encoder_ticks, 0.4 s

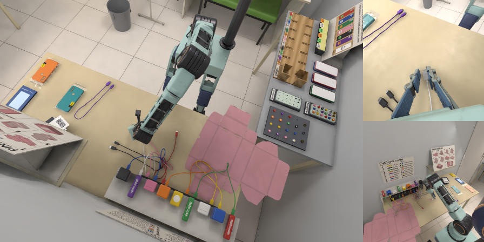R joints -9 60 -23 84 -5 57 131, 496 -165 43, -34 -37 -86, -72 69 0, 22. Torso joints 381. Base. Camera 819 102 1105, -38 -4 -92, -34 93 10
1949,2735,1788,3006,1993,2691,3534,22,381,0,0,2048

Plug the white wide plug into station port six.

1945,2747,1791,2996,1993,2688,3535,22,381,0,0,2048
